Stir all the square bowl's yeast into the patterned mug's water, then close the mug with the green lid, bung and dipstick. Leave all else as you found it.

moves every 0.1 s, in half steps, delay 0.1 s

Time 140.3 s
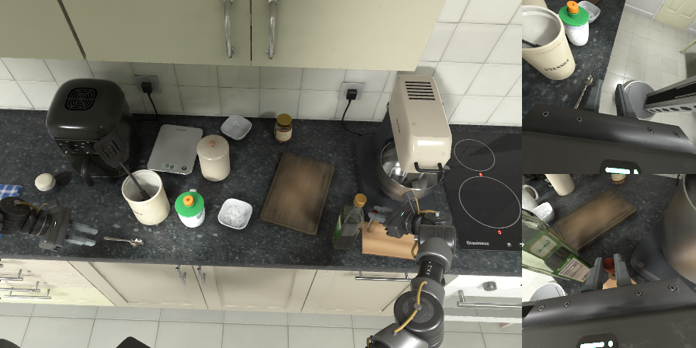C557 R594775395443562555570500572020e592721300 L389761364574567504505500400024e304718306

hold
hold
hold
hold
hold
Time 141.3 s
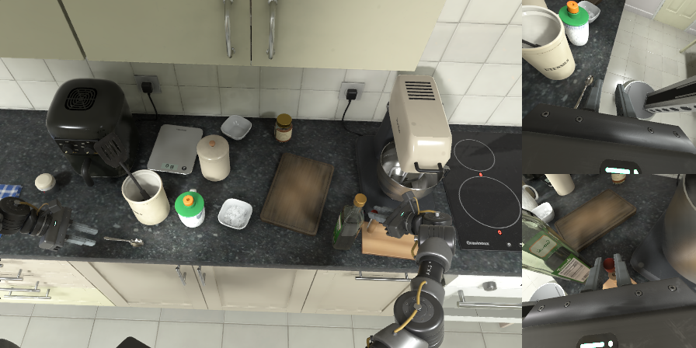C557 R594775395443562555570500572020e592721300 L389761364574567504505500400024e304718306

hold
hold
hold
R500490500
R498476501
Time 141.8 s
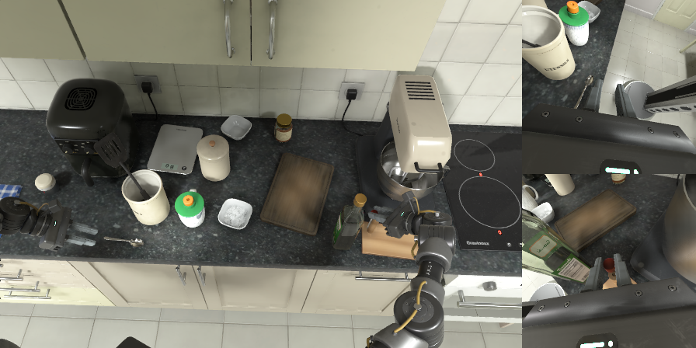C557 R594775395443562555570500572020e592721300 L389761364574567504505500400024e304718306

R496452502
R494434501
R495418503
R495414503
R494414505
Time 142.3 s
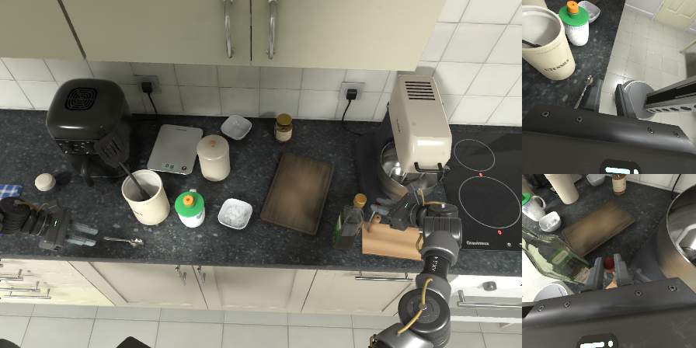C557 R594762396444561555570500572020e592714299 L389761364574567504505500400024e304718306

R489416510
R478416528
R462418550
R449422563500502500500
R440426568
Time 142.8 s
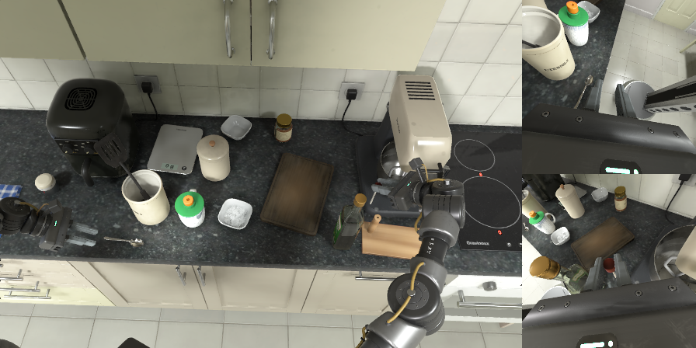C557 R587739404443562555570500572020e581702308 L389761364574567504505500400024e304718306

R433438559500504500500
R424452549
R413472536502504499500
R401486524
R389500514500502500500
